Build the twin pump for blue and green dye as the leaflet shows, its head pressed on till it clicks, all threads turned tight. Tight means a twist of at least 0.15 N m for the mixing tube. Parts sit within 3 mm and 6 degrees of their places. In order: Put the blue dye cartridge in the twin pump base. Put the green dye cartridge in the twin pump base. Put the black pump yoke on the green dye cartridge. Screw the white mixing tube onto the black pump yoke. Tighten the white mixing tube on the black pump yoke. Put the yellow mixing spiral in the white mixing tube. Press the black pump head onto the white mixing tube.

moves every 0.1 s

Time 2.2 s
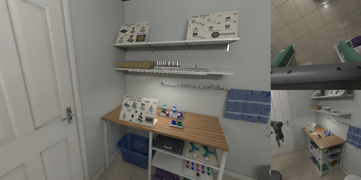C514 R637602319500600500430500572110e558520278 E546514

R499499500
R499497500
R499492500e500492500
R499485499e500483500
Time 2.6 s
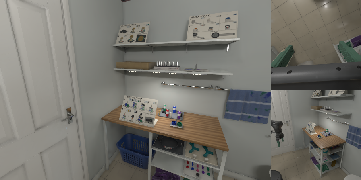C514 R637602319500600500430500572110e557521278 E546515

R500478499e500478500
R500473499e499478499
R499474500e499479499
R499478500e500480500
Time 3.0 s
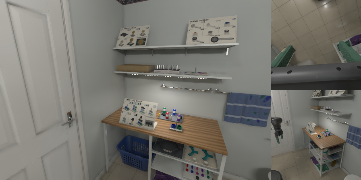C514 R638601319500600500430500572110e557520278 E546514

R499480500e500480500
R499480499e500480500
R499480499e500480500
R499480500e500480500
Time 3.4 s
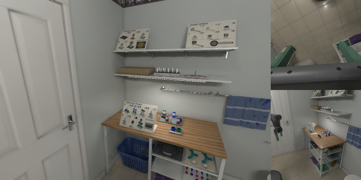C514 R637601319500600500430500572110e557521278 E546514

R499481500e500480500
R499485500e501480501
R500492499e501486501
hold
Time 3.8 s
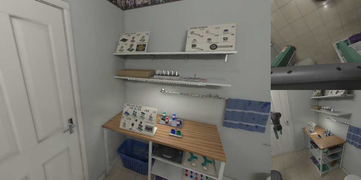C514 R638603319500600500430500572110e558520278 E546514

hold
hold
hold
R499499500
B501501500
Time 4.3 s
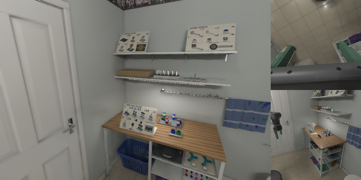C514 R638603319500600500430500572110e558520278 E546514

B505504501
B510507503
B514511505
B518514506
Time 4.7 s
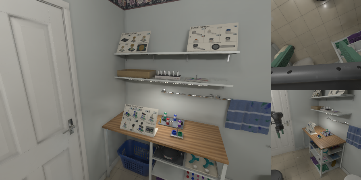C514 R638603319500600500430500572110e557520277 E546514

B522517507
B527521508
B531524509
B534527510
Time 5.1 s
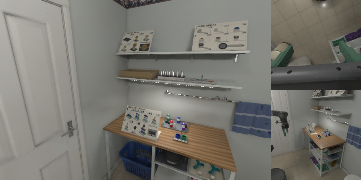C514 R638603319500600500430500572110e557520276 E546514

B537529511
B541532512
B544535514
B547537515
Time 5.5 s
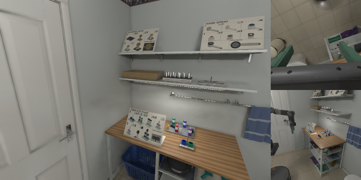C514 R638603319500600500430500572110e557520275 E546514

B549539515
B551540515
B553542516
B555544517
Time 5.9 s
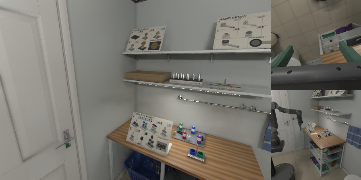C514 R638603319500600500430500572110e557520275 E546514

B556545518
B557545518
B558546518
B558546518
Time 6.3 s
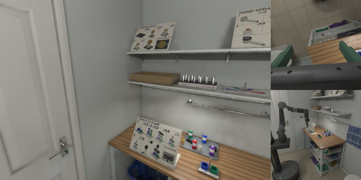C514 R638603319500600500430500572110e557520274 E546514

B558546518
B558546517
B557545517
B556544517
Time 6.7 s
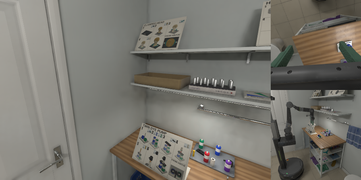C514 R638603319500600500430500572110e557520274 E546514

B554543517
B553542516
B551540516
B549538515
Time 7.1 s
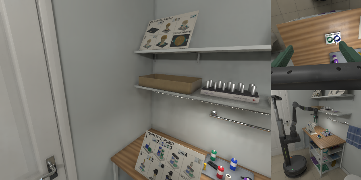C514 R638603319500600500430500572110e557520275 E546514

B546536514
B543534513
B540532512
B536529511
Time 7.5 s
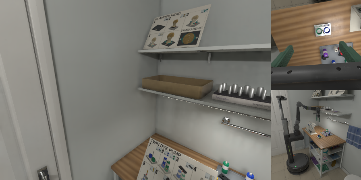C514 R637603318500600500430500572110e557520275 E546514

B533526510
B529523509
B525519508
B521516507
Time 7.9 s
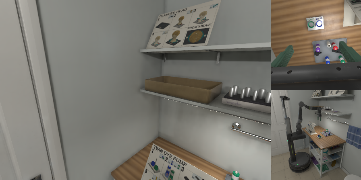C515 R637603318500600500430500572110e557520276 E546515

B517513505
B513510504
B508506502
hold
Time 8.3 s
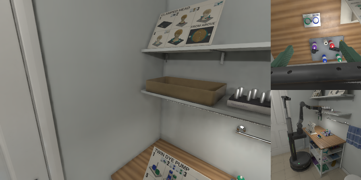C515 R637603318500600500430500572110e557520277 E546515

hold
hold
hold
hold
